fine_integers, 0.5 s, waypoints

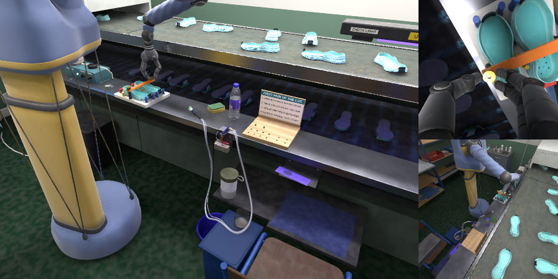R 634 -162 867, -1 1 -100, -71 70 1, 27, tips 0 -25 176, 15 24 178, -15 24 178. Base. Camera -1010 -1080 1562, 80 24 -55, 30 -96 1
63432,-16195,86714,12150,-28959,-216,2715,0,-2547,17628,1517,2408,17824,-1517,2429,17822,0,0,0

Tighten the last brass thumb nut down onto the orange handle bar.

63490,-16062,86732,23972,-20237,-149,2704,0,-2500,17643,1517,2437,17817,-1517,2470,17816,2,0,3
